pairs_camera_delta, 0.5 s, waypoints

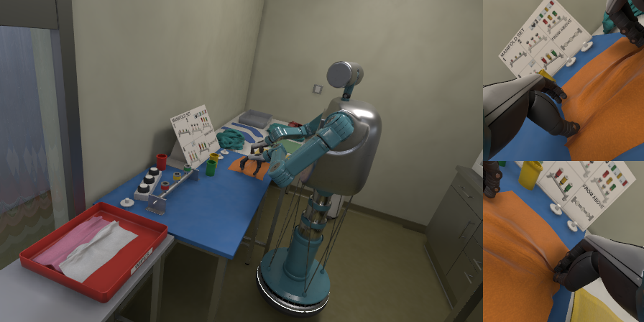R 84 -15 1779, -19 89 42, -93 -29 20, 0, tips 15 32 123, 21 44 124, 4 45 124. L 42 52 1598, -36 81 45, 88 46 -12, 58, tips 15 -10 125, 21 -82 125, 4 -82 125. Base. Camera 724, 17 -89 -41

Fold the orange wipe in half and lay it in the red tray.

R: position x=+0 y=+2 z=+0 thumb thumb_x=+4 thumb_y=+29 thumb_z=-12 index index_x=-3 index_y=-18 index_z=-10 middle middle_x=+2 middle_y=-8 middle_z=-5 | L: position x=-9 y=-7 z=+0 rotation rx=-2.4 ry=+2.5 rz=-6.6 grip=-1 thumb thumb_x=-1 thumb_y=-1 thumb_z=+0 index index_x=+0 index_y=+0 index_z=+0 middle middle_x=+0 middle_y=+0 middle_z=+0 | base forward=+0 left=+0 turn_left=+0.0
